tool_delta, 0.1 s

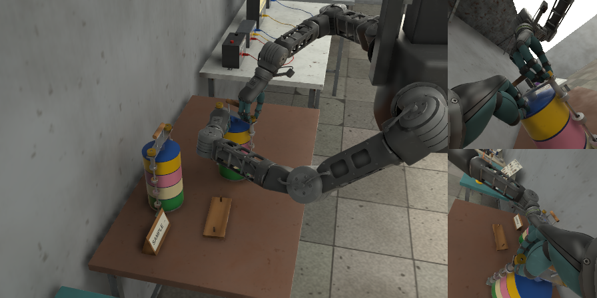R 88 850 1383, 0 100 0, -78 0 -63, 20, tips 15 29 124, 23 64 125, 7 64 126, -10 43 56. L -3 890 1386, 12 73 67, -13 68 -72, 0, tips 14 -46 120, 24 -49 125, 6 -53 127, -10 -41 63. Base. Camera 1125, -1 58 81, 100 1 0

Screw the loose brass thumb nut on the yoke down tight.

R501499501500500480499t500499500i500501500m500501500r500499500 L503511510498501499500t501505502i499504498m499508497r500500499 B500500500
